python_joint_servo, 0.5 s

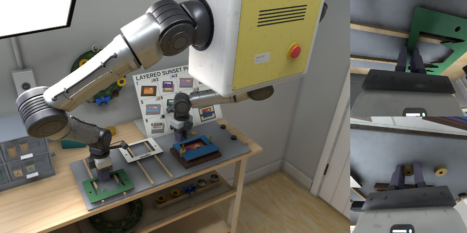R joints 25 11 -69 77 28 -78 46, 378 -15 22, 0 0 -100, 25 -97 0, 24. L joints 23 61 -79 97 45 -49 -40, 292 380 28, 0 0 -100, -100 1 0, 13. Torso joints 724. Base. Camera -609 592 814, 74 -43 -51, -50 -87 1
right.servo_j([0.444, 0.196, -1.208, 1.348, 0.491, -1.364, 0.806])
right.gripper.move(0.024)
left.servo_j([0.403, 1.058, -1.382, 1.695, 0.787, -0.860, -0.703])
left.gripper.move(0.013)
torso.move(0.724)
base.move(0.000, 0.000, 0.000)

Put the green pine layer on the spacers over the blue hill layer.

right.servo_j([0.446, 0.206, -1.204, 1.382, 0.494, -1.388, 0.813])
right.gripper.move(0.000)
left.servo_j([0.408, 1.075, -1.378, 1.728, 0.789, -0.878, -0.695])
left.gripper.move(0.000)
